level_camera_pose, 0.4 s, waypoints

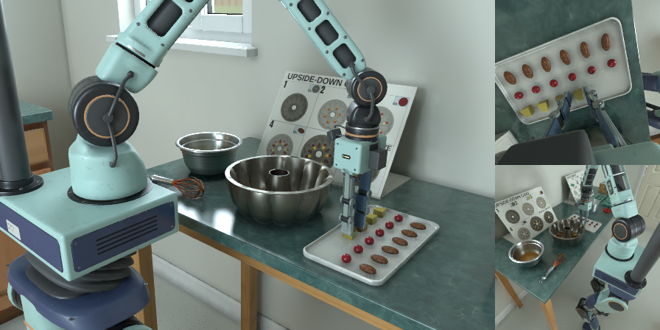R 223 431 855, 0 100 -1, -72 0 -70, 32. Base. Camera 473, 0 34 94, 100 0 0
R556608464500600499428500430032 B500500500

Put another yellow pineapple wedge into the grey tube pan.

R556610464500600499428500431032
